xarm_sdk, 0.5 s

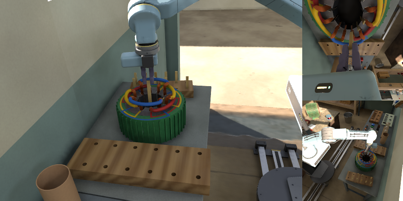R 662 224 205, 0 0 -100, -97 -25 0, 10. Base. Camera 471 864 561, 24 -80 -55, -97 -24 -8
arm.set_servo_cartesian([661.9, 223.8, 204.5, -179.8, -0.1, -75.3])
arm.set_gripper_position(113)
base.move(0.0, 0.0, 0.0)

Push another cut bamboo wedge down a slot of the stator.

arm.set_servo_cartesian([662.1, 223.5, 193.0, -179.8, 0.0, -75.3])
arm.set_gripper_position(0)
base.move(0.0, 0.1, 0.0)
